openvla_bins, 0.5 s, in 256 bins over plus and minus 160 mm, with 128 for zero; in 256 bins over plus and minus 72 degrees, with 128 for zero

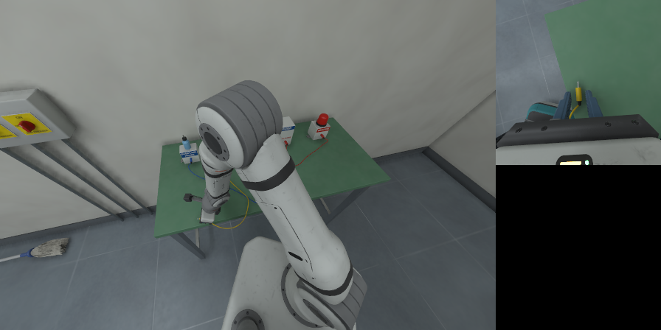R -194 225 719, -41 57 71, -3 -79 62, 27. Base. Head 16 52. Camera 735, 0 -62 -78

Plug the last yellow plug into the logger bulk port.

128 135 137 128 129 129 63 128 128 128 128 128
